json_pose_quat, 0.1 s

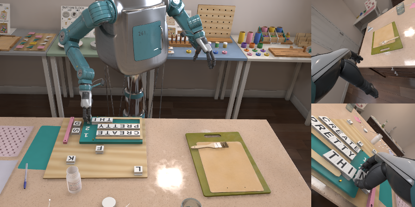R 136 -412 61, 0 0 -100, 78 -63 0, 32, tips 15 23 124, 21 69 125, 4 71 125. L 368 180 290, 0 0 -100, -100 0 0, 96, tips 15 12 123, 21 -106 124, 4 -106 125. Base. Camera 1261 -1027 960, -60 59 -54, 67 74 5
{"right": {"position": [0.136, -0.412, 0.061], "rotation": [0.001, 0.903, 0.430, -0.001], "gripper": 0.032, "thumb": [0.015, 0.023, 0.124], "index": [0.021, 0.069, 0.125], "middle": [0.004, 0.071, 0.125]}, "left": {"position": [0.368, 0.180, 0.290], "rotation": [0.000, 0.707, -0.707, 0.000], "gripper": 0.096, "thumb": [0.015, 0.012, 0.123], "index": [0.021, -0.106, 0.124], "middle": [0.004, -0.106, 0.125]}, "base": [0.000, 0.000, 0.000]}

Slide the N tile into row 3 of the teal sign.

{"right": {"gripper": 0.018, "thumb": [0.015, 0.031, 0.123], "index": [0.020, 0.063, 0.124], "middle": [0.004, 0.067, 0.124]}}
